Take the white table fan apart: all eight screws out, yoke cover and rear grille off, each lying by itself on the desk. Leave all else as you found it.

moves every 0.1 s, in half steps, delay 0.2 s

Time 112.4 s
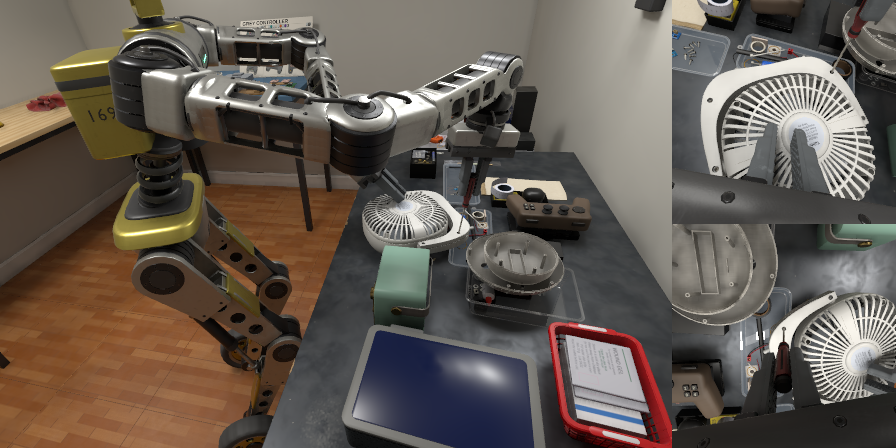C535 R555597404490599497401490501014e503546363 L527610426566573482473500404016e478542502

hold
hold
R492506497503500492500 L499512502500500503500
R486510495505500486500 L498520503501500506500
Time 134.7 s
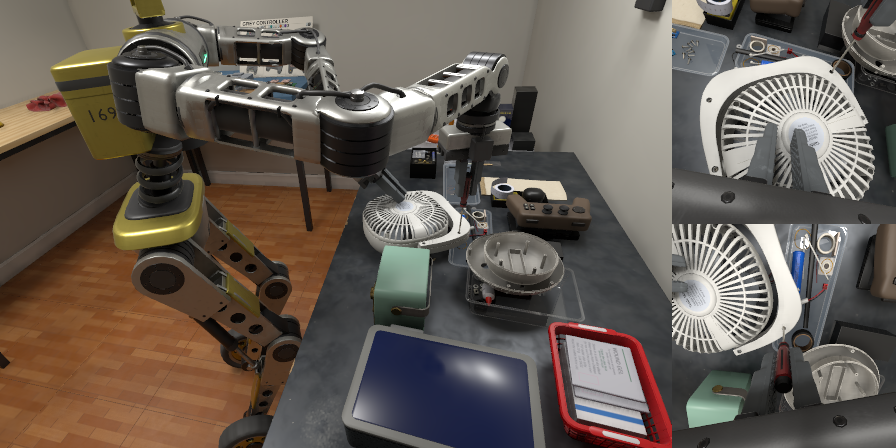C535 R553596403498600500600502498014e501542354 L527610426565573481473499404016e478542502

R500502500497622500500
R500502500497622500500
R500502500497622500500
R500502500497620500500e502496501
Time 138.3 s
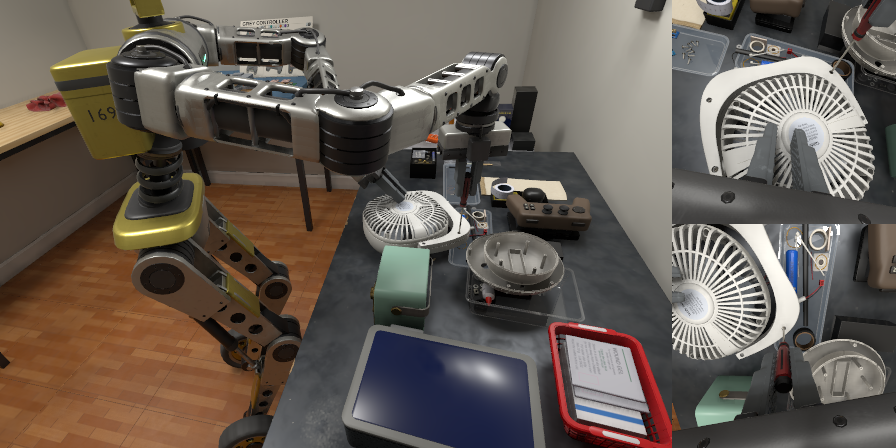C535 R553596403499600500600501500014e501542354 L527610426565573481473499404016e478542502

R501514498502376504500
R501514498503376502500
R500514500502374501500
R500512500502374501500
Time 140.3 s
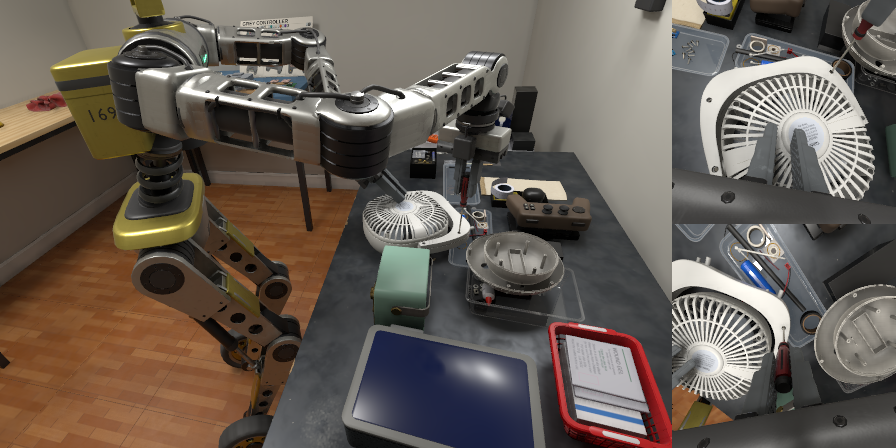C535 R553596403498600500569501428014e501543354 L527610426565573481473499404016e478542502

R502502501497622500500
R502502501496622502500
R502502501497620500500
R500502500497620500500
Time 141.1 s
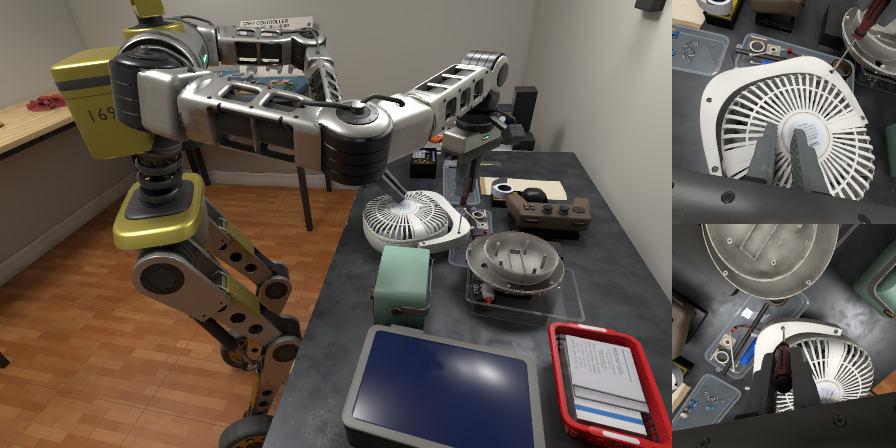C535 R553595404498600499414498449014e501546355 L527610426565573481473499404016e478542502

R503508500497614500500
R500512500497572500500
R498514499500526500500
R498516499
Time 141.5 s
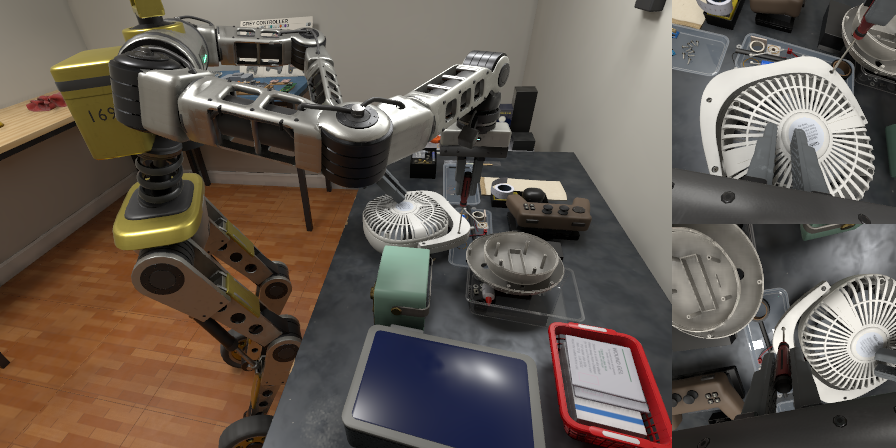C535 R553595404498600500404498529014e501546356 L527610426565573481473499404016e478542502

hold
hold
R503508500
R504504501
hold
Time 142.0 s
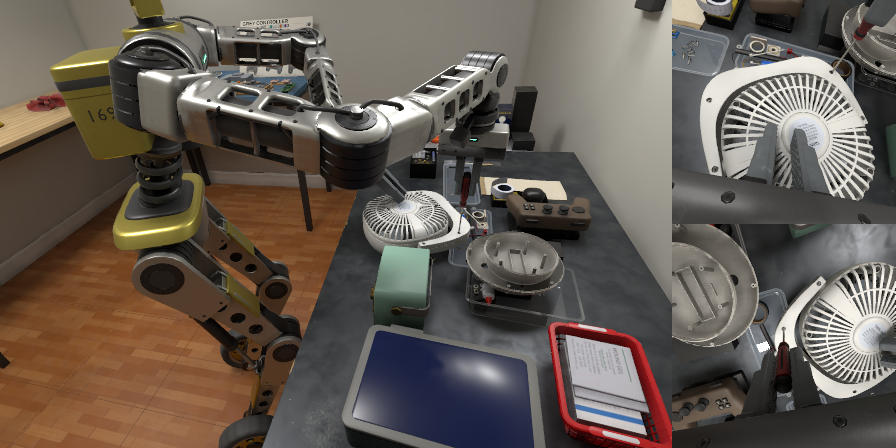C535 R553595403498600500406498534014e501547355 L527610426566573481473499404016e478542502

R502504501500492500500
R500508500500452500500
R498512499503408500500
R498514499503388500500
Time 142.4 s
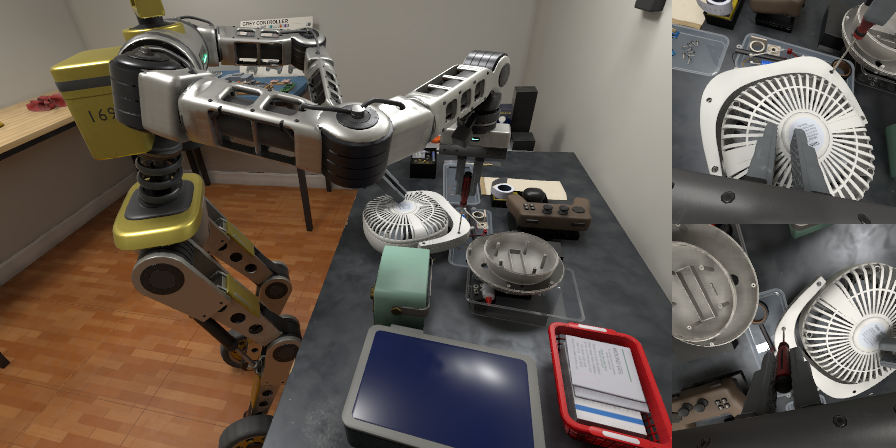C535 R553595404497600500405498532014e501547356 L527610426565573481473499404016e478542502

R498514499502392501500
R500514500500430503500
R501514498500472503500
hold
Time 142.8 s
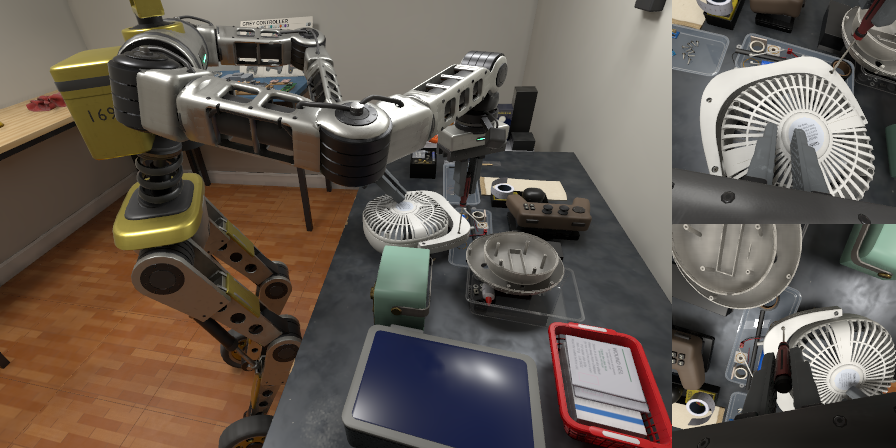C535 R553595404498600500407498462014e501546355 L527610426565573481473499404016e478542502

hold
R503508500
R504504501
hold
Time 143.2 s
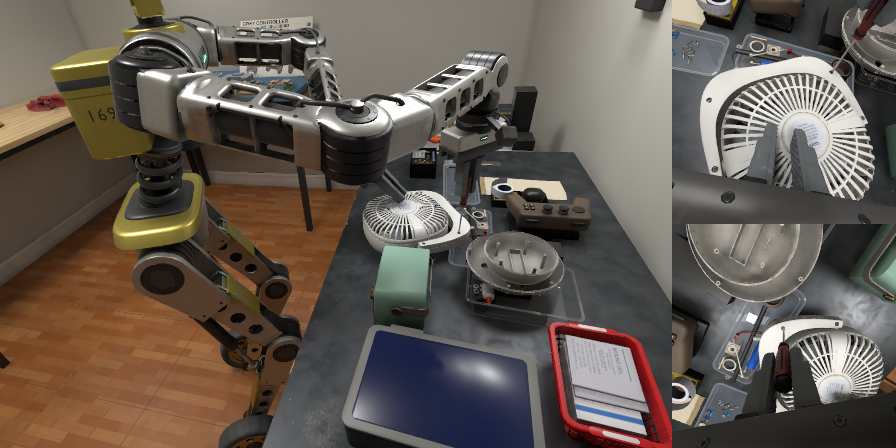C535 R553595404498600500412498452014e501545355 L527610426566573481473499404016e478542502

R503504500500490500500
R500508500501450498500
R497512498503408500500
R497514498503388500500
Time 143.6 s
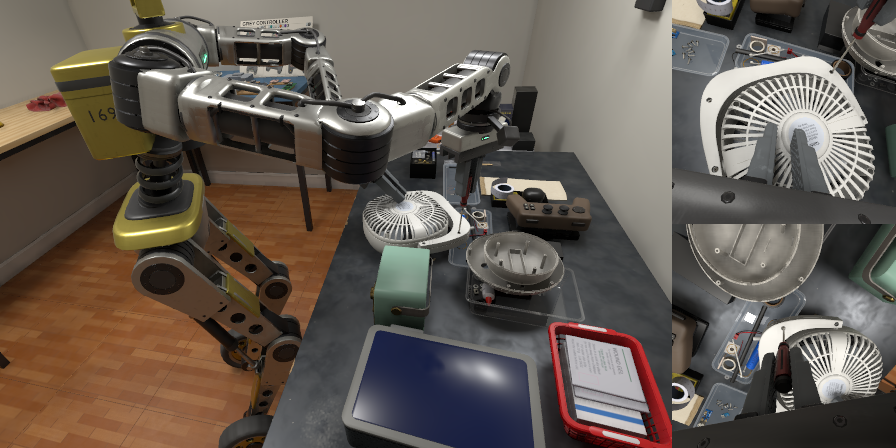C535 R553595404497600499414497450014e501545356 L527610426565573481473499404016e478542502

R500514497502392501500
R500514497500430503500
hold
hold
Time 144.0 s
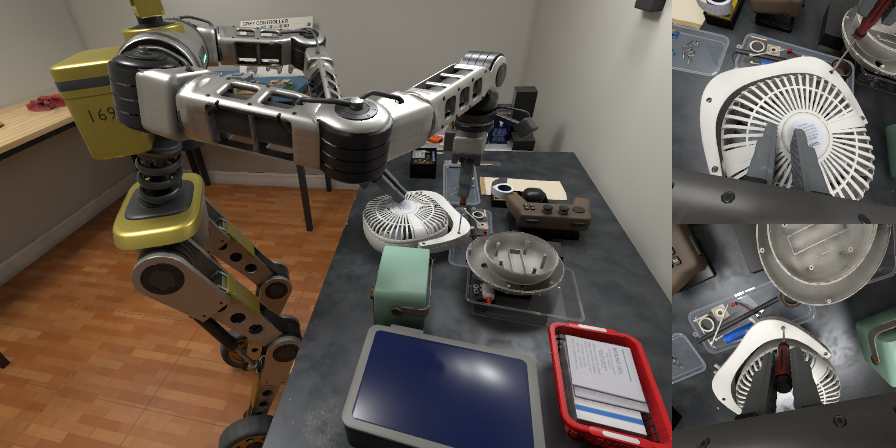C535 R553595403498600499468499405014e501544355 L527610426565573481473499404016e478542502

hold
R503508500
R506504502
R506502502
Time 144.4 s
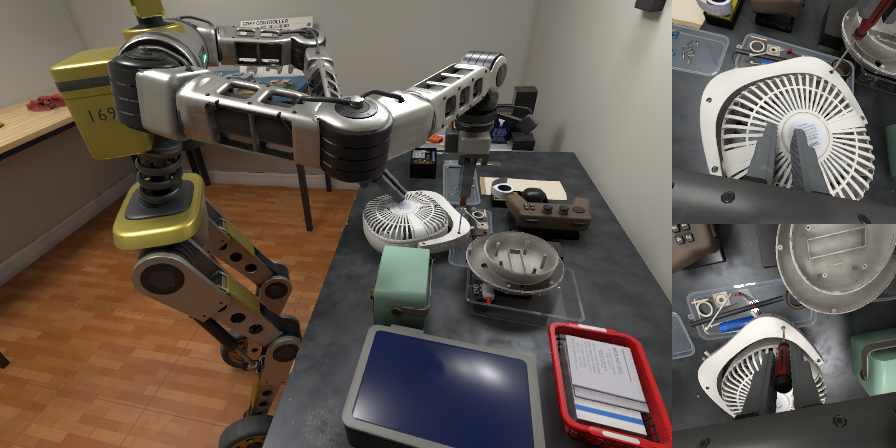C535 R553595403498600499479499402014e501544355 L527610426566573481473499404016e478542502

R504504501500490500500
R500508497503452500500
R497512498503410500500
R497512498503390500500
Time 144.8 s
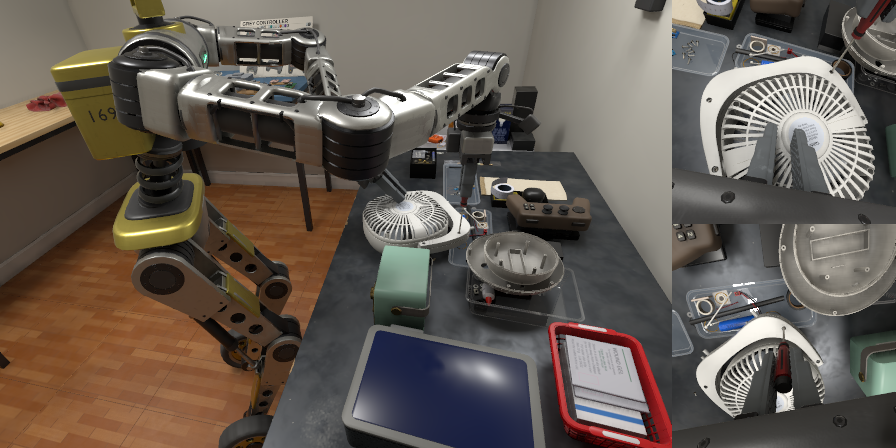C535 R553596404497600499485499401014e501544356 L527610426565573481473499404016e478542502

R500512497502392501500
R500512497500430503500
R501512498500472503500
hold
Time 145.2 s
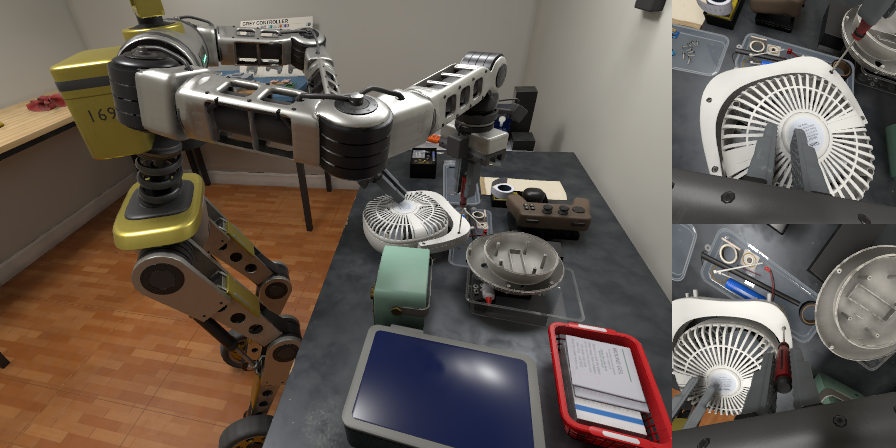C535 R553596403499600499555500417014e501543354 L527610426565573481473499404016e478542502

hold
R500512497500456503500
R500514497500410503500
R500514497502392501500
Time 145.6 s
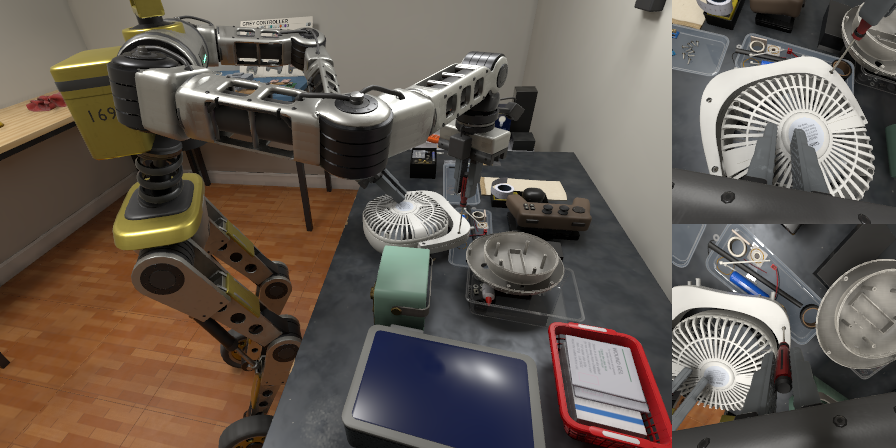C535 R553596403498600500562501422014e501543354 L527610426565573481473499404016e478542502

R500514497502390501500
R501514498500388503500
R501514498500388503500
R501514498500390503500
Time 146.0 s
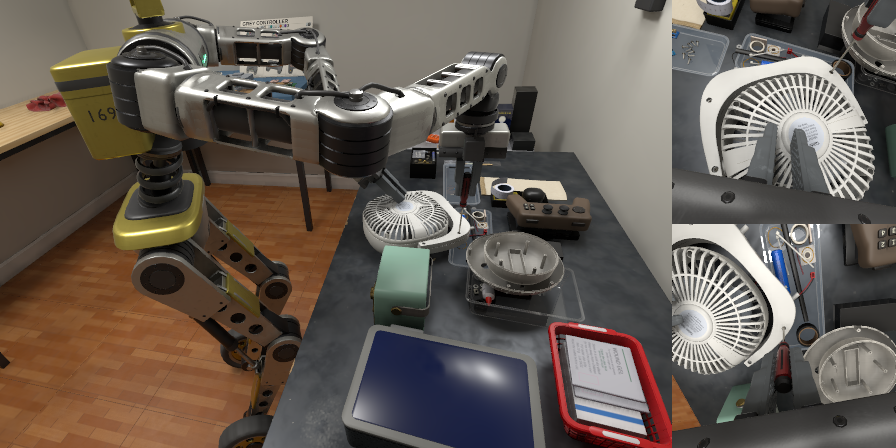C535 R553596403499600500599501489014e501542354 L527610426566573481473499404016e478542502

R501514498502390504500
R501514498500388503500
R500514500502388501500
R500514500502390501500
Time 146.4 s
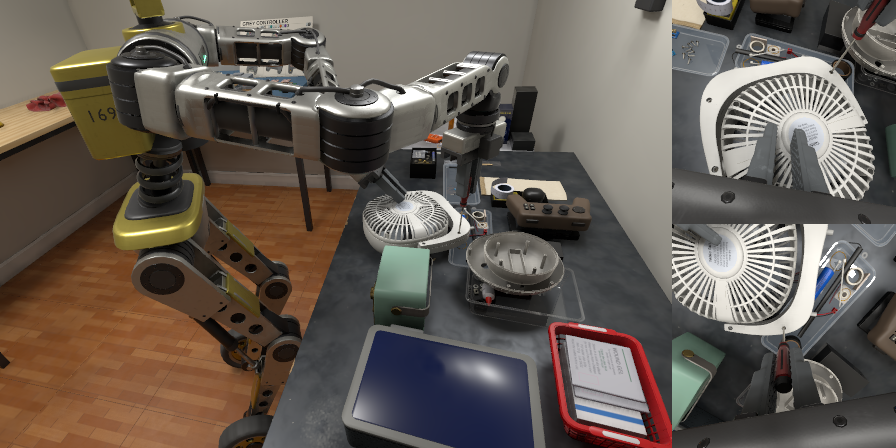C535 R553596403498600500577502564014e501541354 L527610426565573481473499404016e478542502

R500514500502390504500
R500512500502388504500
R500508500502404501500
R503504500500484500500
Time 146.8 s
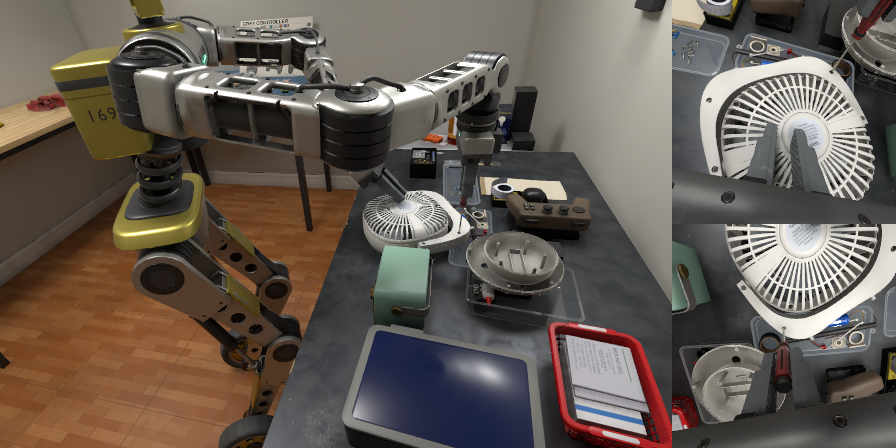C535 R553596403498600500507500600014e502541354 L527610426565573481473499404016e478542502

R506502499499568502500
R506502499497612500500
R503502500496620499500
R503502500497620498500
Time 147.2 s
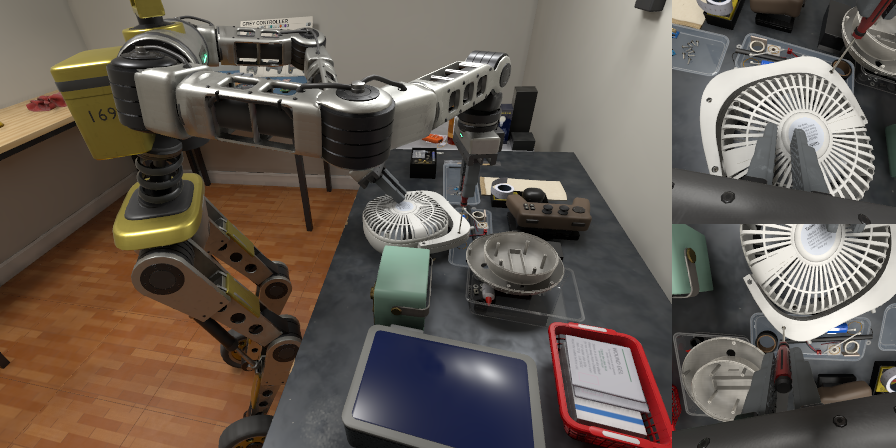C535 R554596403497600500514501599014e502540355 L527610426565573481473499404016e478542502

R503502500498620499500
R501502498498622499500
R501502498497622498500
R503502500497622498500
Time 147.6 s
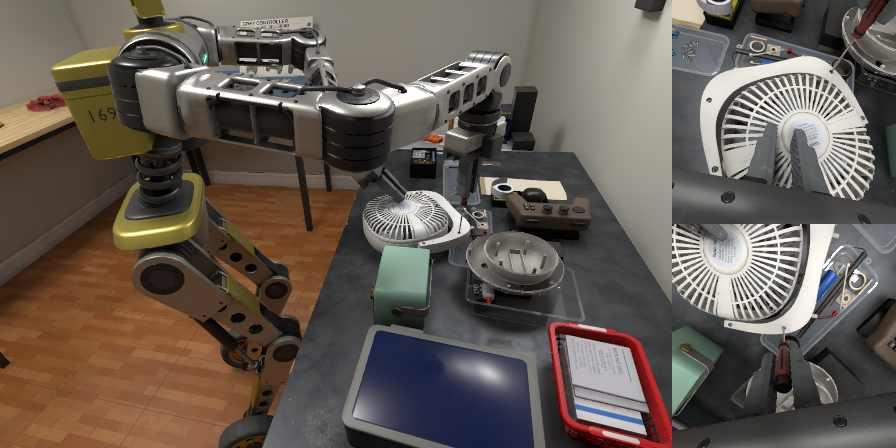C535 R554596403497600499586503551014e502541355 L527610426565573481473499404016e478542502

R503502500497622498500
R503502500497620498500e498496496
R502502501497620498500
R502502501497622498500
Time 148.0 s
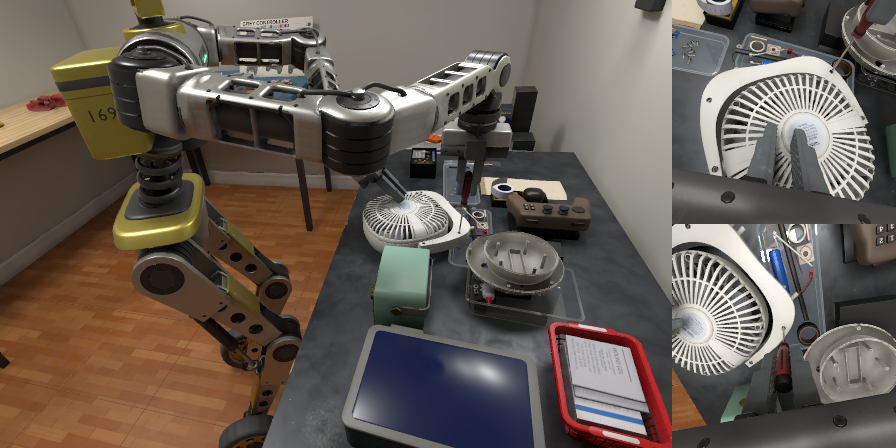C535 R553595403497600499594502465014e502542355 L527610426565573481473499404016e478542502

R502502501497622498500
R503502500498620499500
R503502500498620499500
R502502501496622499500
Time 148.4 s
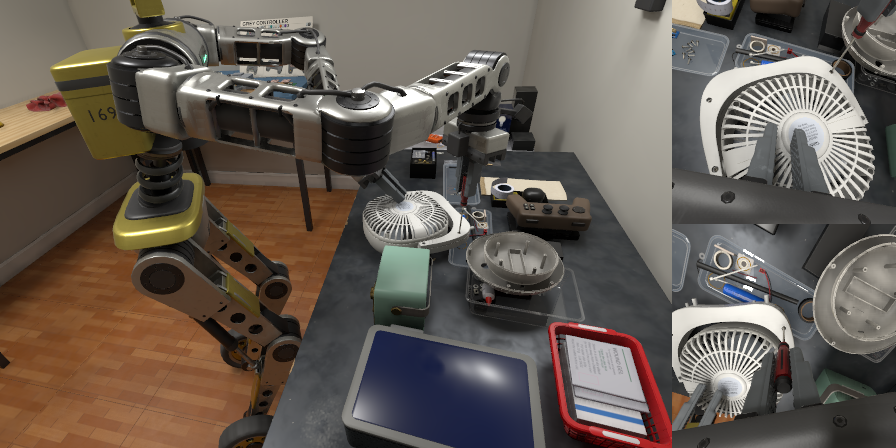C535 R553595403497600499531500405014e502542355 L527610426565573481473499404016e478542502

R503502502496622499500
R503504502497620500500
R502504501497620500500
R502504501497622500500
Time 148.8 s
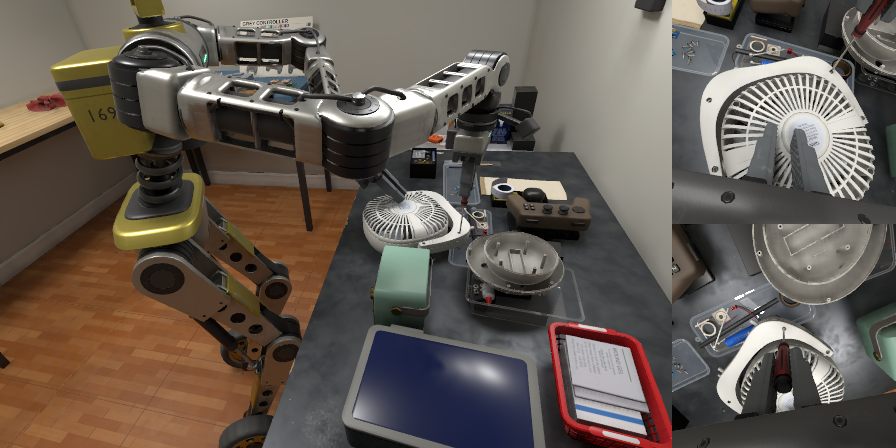C535 R553595404497600499445498416014e501544356 L527610426565573481473499404016e478542502

R502504501497622500500
R501504498497622500500
R501508498498612499500
R498510499498570499500
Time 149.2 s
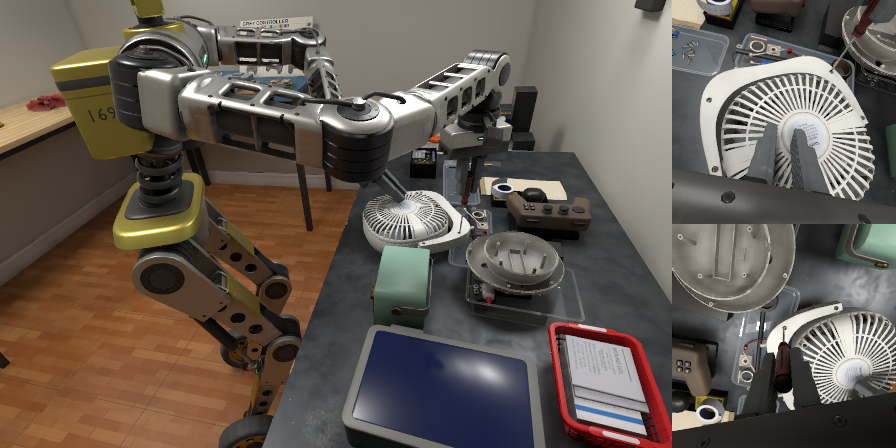C535 R554595404497600499400497491014e501545356 L527610426565573481473499404016e478542502

R497514498499526502500
R497516498
R497516498500500503500
hold
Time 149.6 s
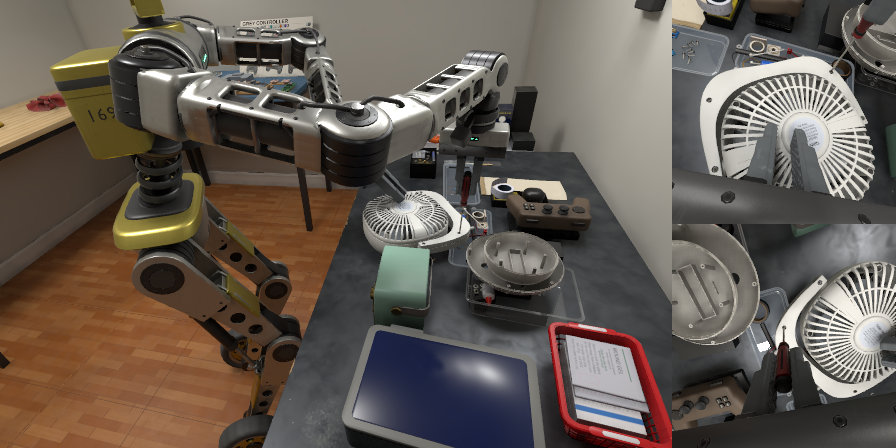C535 R553595404499600500406499533014e501546356 L527610426565573481473499404016e478542502

hold
R501508498
R503504500
hold
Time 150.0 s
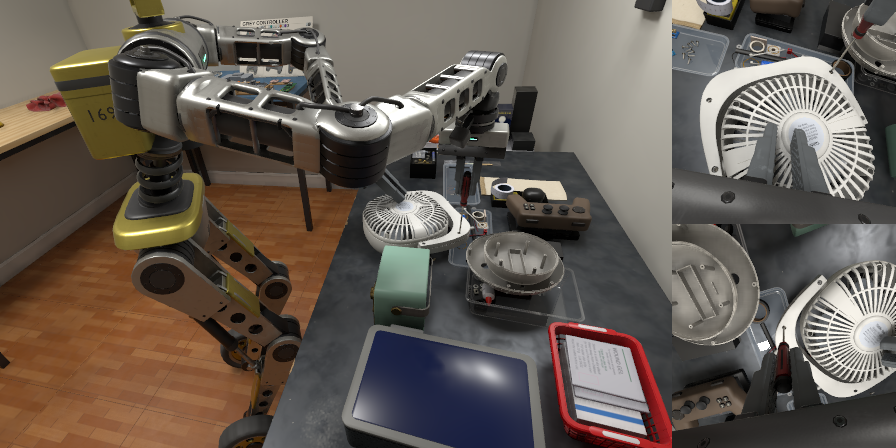C535 R553595404499600500406499534014e501546355 L527610426566573481473499404016e478542502

R502504501499492502500
R498508499500452503500
R497512498502408501500
R495514496502388501500
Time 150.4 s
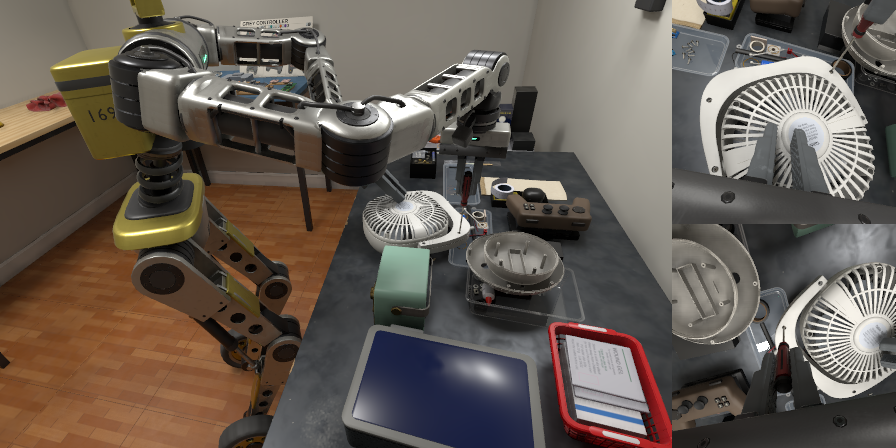C535 R553595404498600499404498528014e501546356 L527610426565573481473499404016e478542502

R497514498500392503500
R497514498499430504500
R498514499499472504500
hold
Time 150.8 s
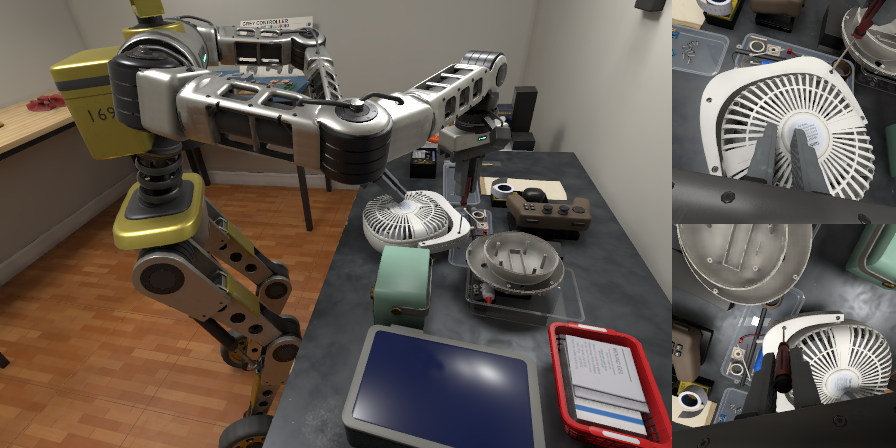C535 R553595404499600500410499456014e501545355 L527610426565573481473499404016e478542502

hold
R500508497500498503500
R501502498
hold
R502502501499492502500
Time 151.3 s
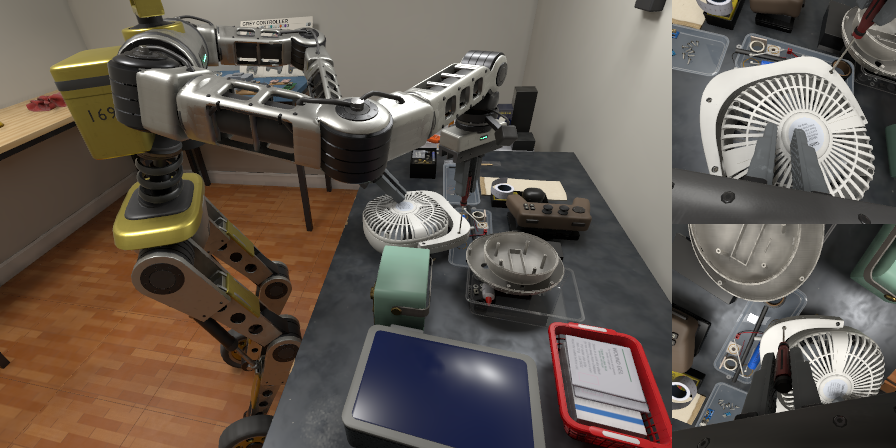C535 R553595404499600499413499452014e501545355 L527610426565573481473499404016e478542502

R500508500502452501500
R497510498502410501500
R497512498502388501500
R498512496500392503500
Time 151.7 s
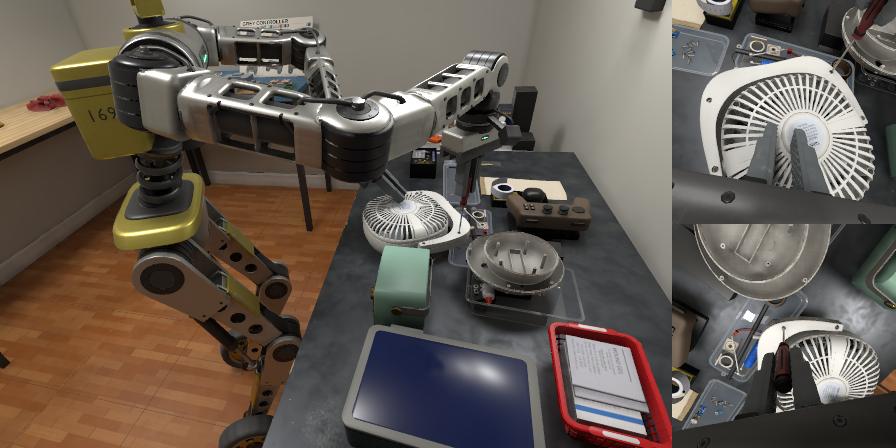C535 R553596404498600499420498440014e501545355 L527610426565573481473499404016e478542502

R500512497502432504500
R500512497500474503500
hold
hold
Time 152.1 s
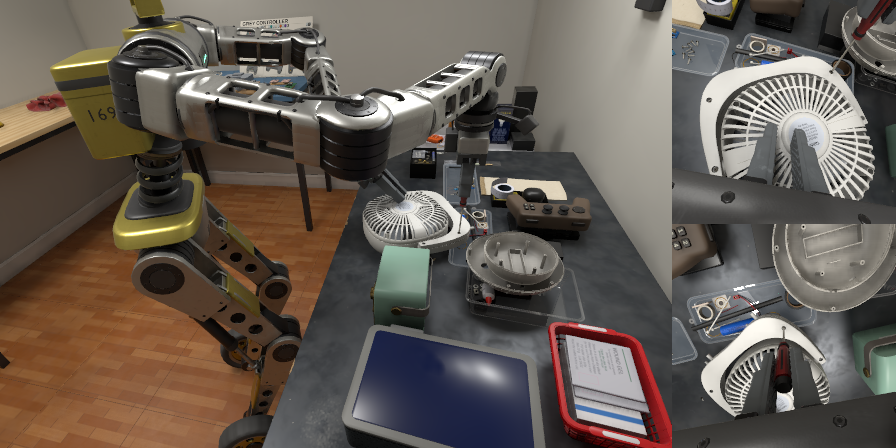C535 R553596403498600499477499403014e501544355 L527610426565573481473499404016e478542502

R500512497500454503500
R500514497502408504500
R501514496502390504500
R500514497500388503500
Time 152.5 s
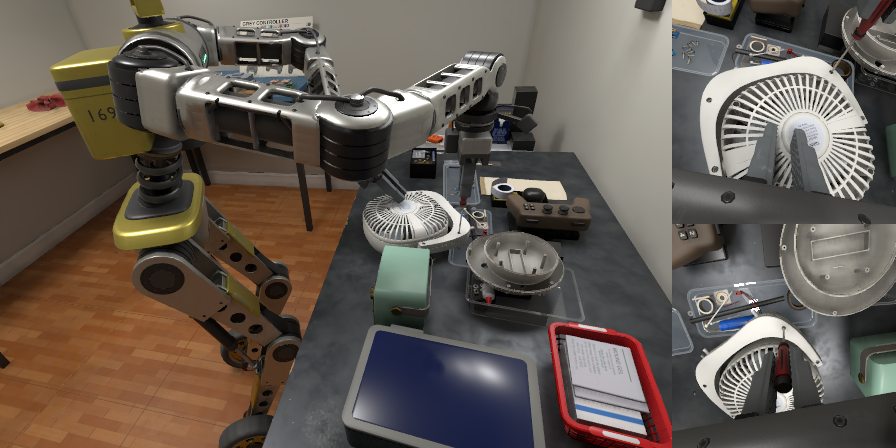C535 R553596403499600499491499400014e501543354 L527610426565573481473499404016e478542502

R500514497502388501500
R500514497503388502500
R501514496502388504500
R500514497500388503500
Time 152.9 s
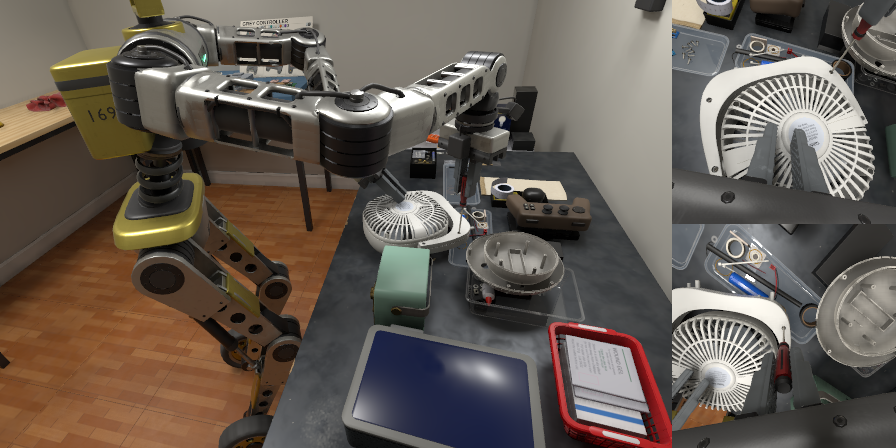C535 R553596403499600499566500425014e501542354 L527610426565573481473499404016e478542502

R501514498500388503500
R501514498500388503500
R501514498500388503500
R500514497502388501500
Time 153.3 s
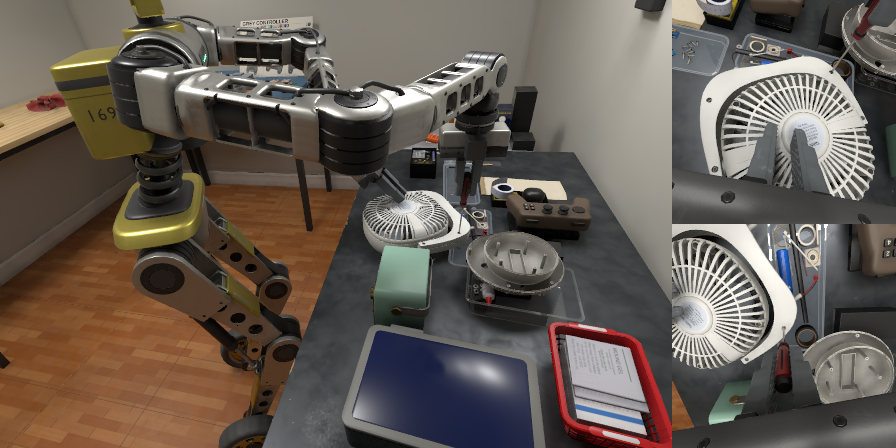C535 R553596403499600500600501497014e501542354 L527610426565573481473499404016e478542502

R500514497503388502500
R501514498502388504500
R500514500500388503500
R500512500500386503500
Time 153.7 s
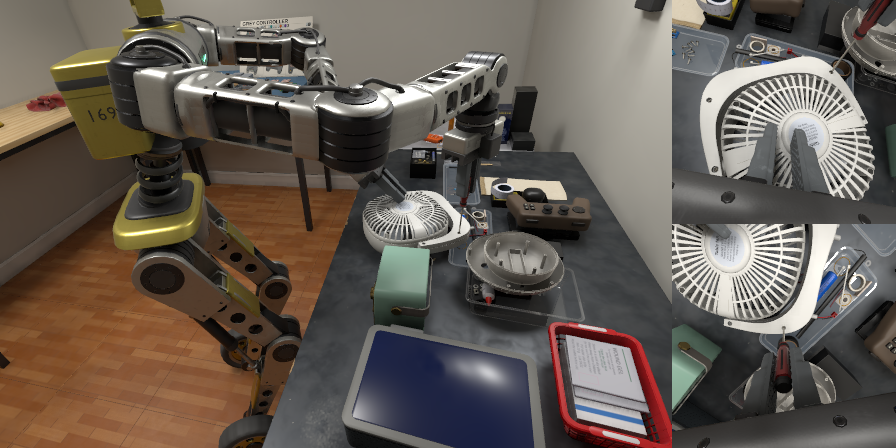C535 R553595403499600500571500570014e501541354 L527610426565573481473499404016e478542502

R500510500500386503500
R500508500500404503500
R502504501499484502500
R503502500499568502500
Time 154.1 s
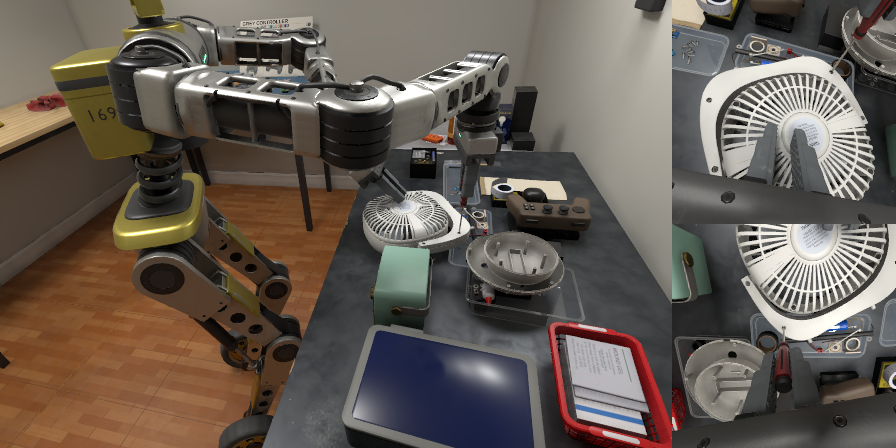C535 R553595403498600500497500600014e502540354 L527610426565573481473499404016e478542502

R503502500499610502500
R501502498497620500500
R501502498497622500500
R501502498497622500500
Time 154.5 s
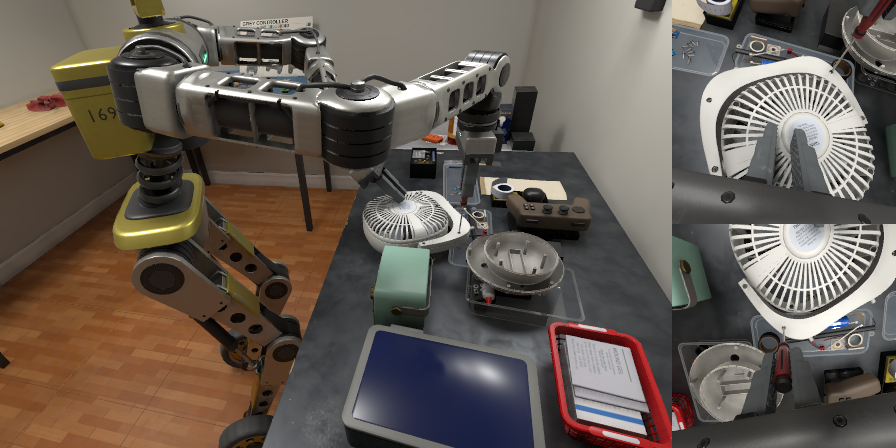C535 R553595403498600500524501597014e502540355 L527610426565573481473499404016e478542502

R501502498498620499500
R500502500496620499500
R500502500497622500500
R500502500497622500500
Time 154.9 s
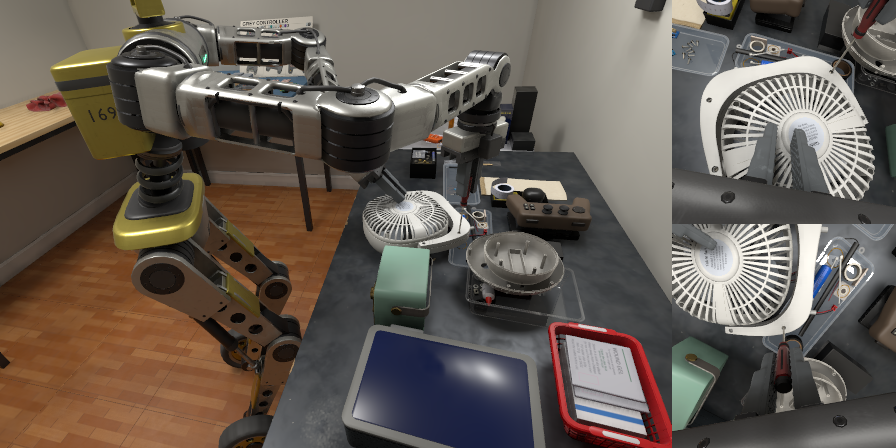C535 R553595403498600499591502541014e502541355 L527610426565573481473499404016e478542502

R500502500498620499500
R500502500496620499500
R500502500497622500500
R500502500497622500500e500500500
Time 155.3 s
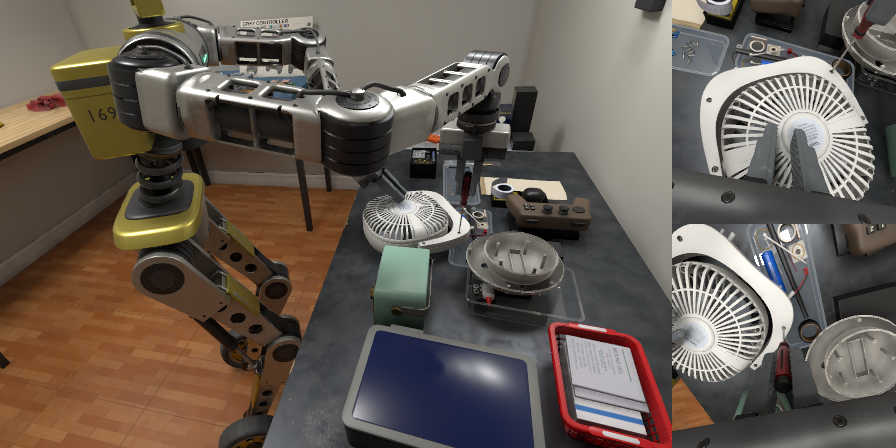C535 R553595403498600499589502455014e501542355 L527610426565573481473499404016e478542502

R502502501497622500500
R502502501497622500500
R502502501497620500500
R502502501497620500500
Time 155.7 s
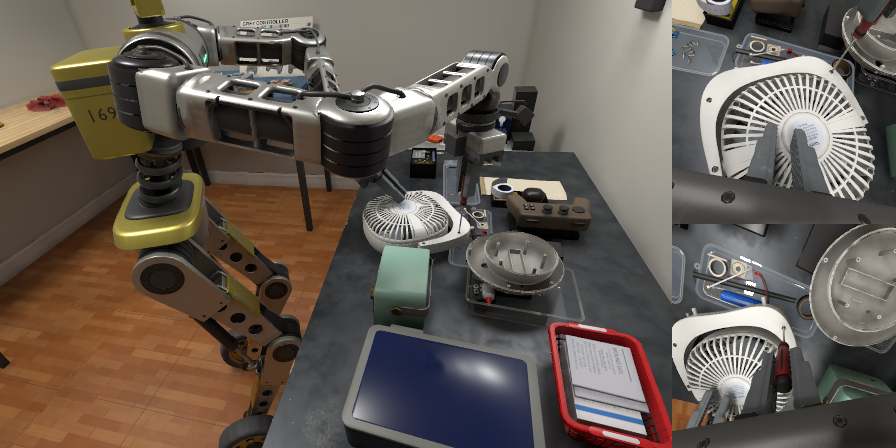C535 R553595403498600499520500402014e501543355 L527610426565573481473499404016e478542502

R502502501497622500500
R502502501497622500500
R502502501497620500500
R503502500497620500500
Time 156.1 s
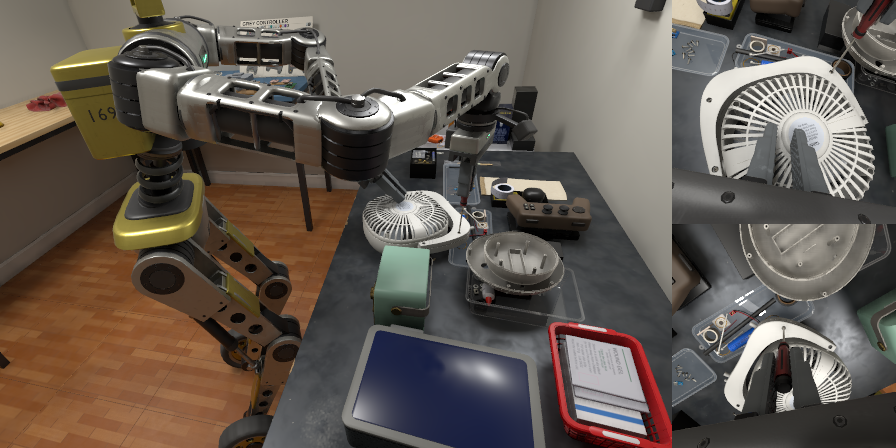C535 R553595404498600500436498423014e501544355 L527610426565573481473499404016e478542502

R503504500497622500500
R501506498497614500500
R500510497497572500500
R498512499
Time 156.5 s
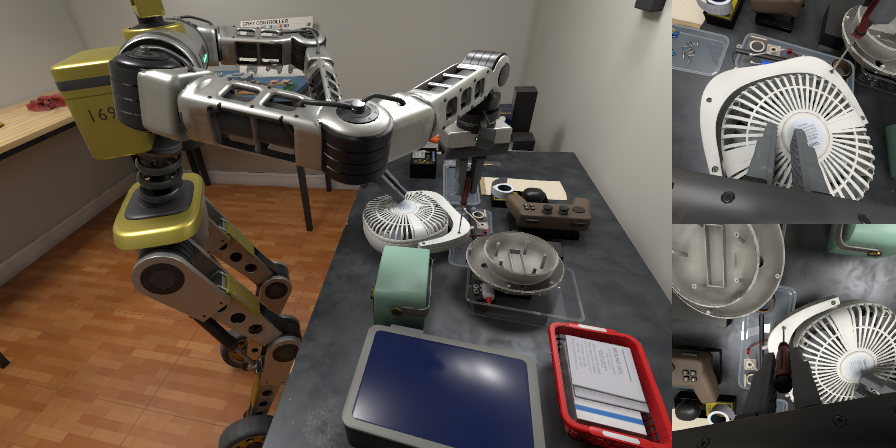C535 R553595404498600500400498502014e501546356 L527610426565573481473499404016e478542502

R498514499
hold
hold
R500514497500450503500
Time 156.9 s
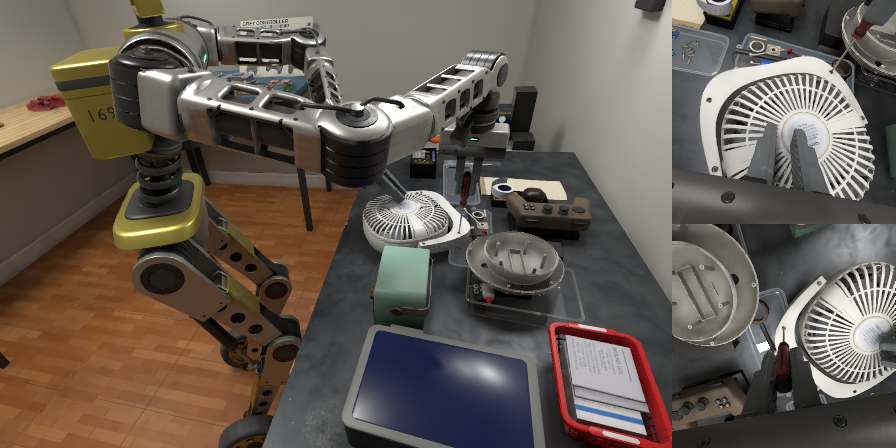C535 R553595404498600500406499533014e501546356 L527610426565573481473499404016e478542502

R497514498502400504500
R497514498503380502500
R497514498500376503500
R498514499500376503500
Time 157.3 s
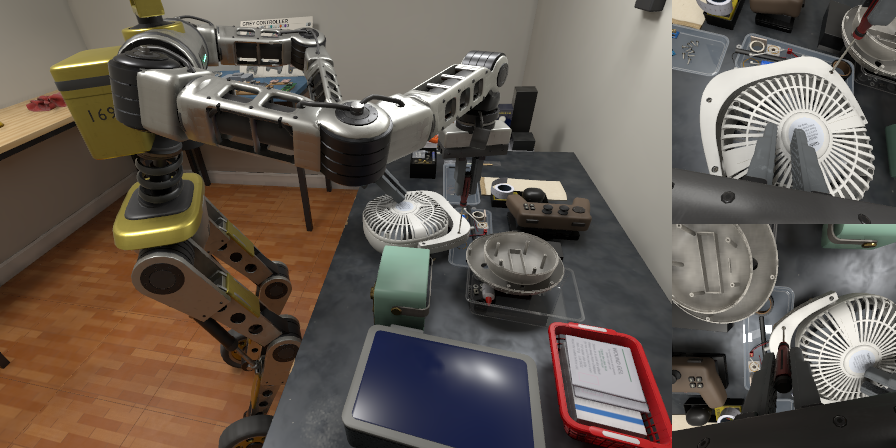C535 R553595404498600500401498489014e501546355 L527610426565573481473499404016e478542502

R500514497502376504500
R498512496502376504500
R498512496503376502500
R500510497502376504500
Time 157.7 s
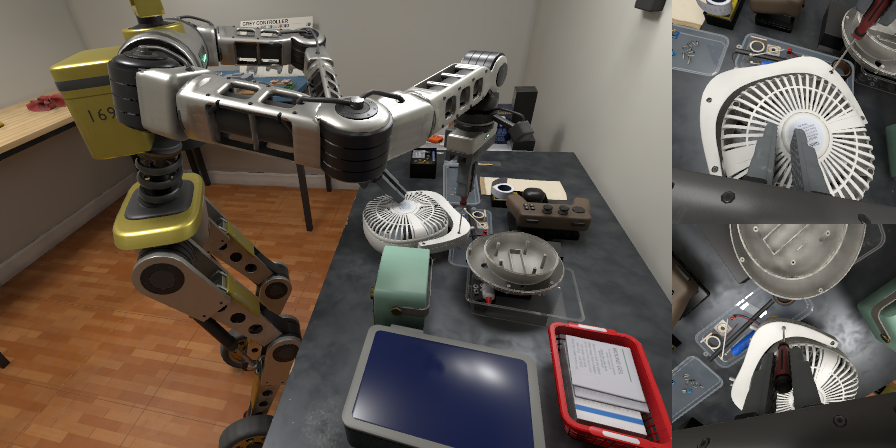C535 R553595404498600500447499415014e501544355 L527610426565573481473499404016e478542502

R501508498500392503500
R501504498499474502500
R502502501499564502500
R502502501499610502500
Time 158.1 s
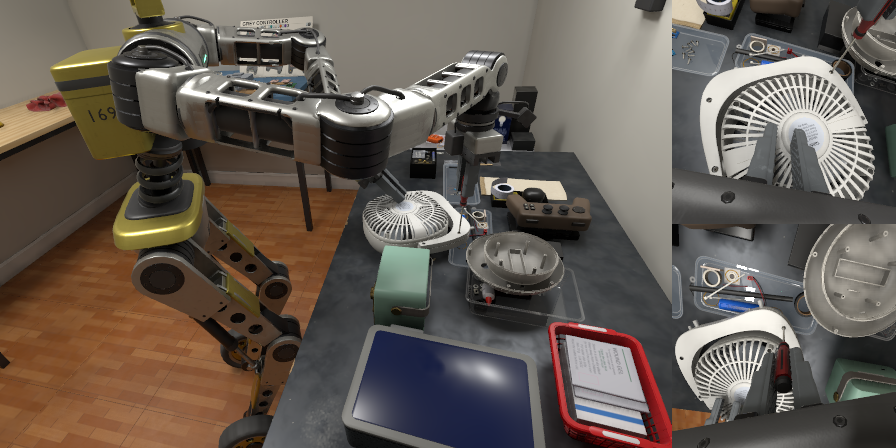C535 R553595403498600499520499402014e501543355 L527610426565573481473499404016e478542502

R502502501497620500500
R502502501497620500500
R502502501497622500500
R503502500497622500500
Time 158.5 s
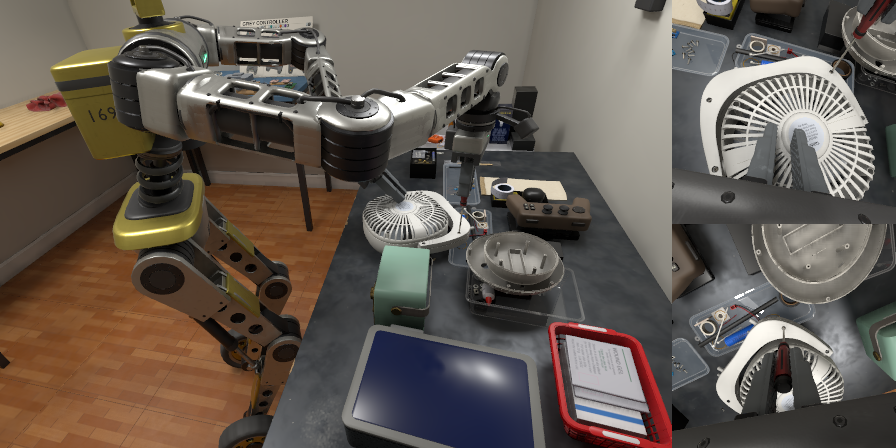C535 R553595404498600499445498416014e501544355 L527610426565573481473499404016e478542502

R503502500497620500500
R503504500497620500500e500498500
R501506498497614500500
R500510497499572502500
